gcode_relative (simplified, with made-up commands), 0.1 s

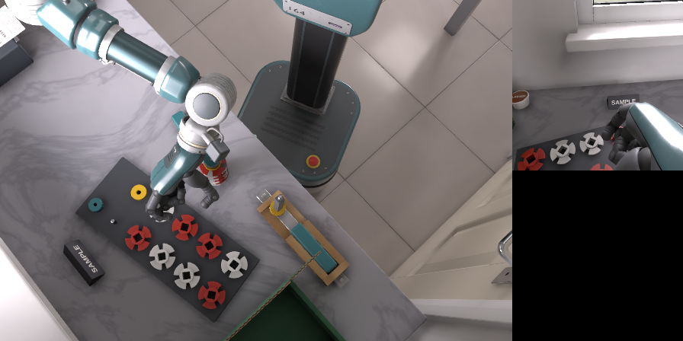R 527 -54 129, 43 42 -80, 69 -73 -1, 34, tips 16 13 110, 15 80 110, 6 44 74, -10 40 66, -22 39 59. Camera 609 119 981, -23 -11 -97, -40 92 -1

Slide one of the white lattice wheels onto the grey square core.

G91 G1 X-0.2 Y-18.2 Z-15.6 A-1.6 B1.8 C1.0 S33.7
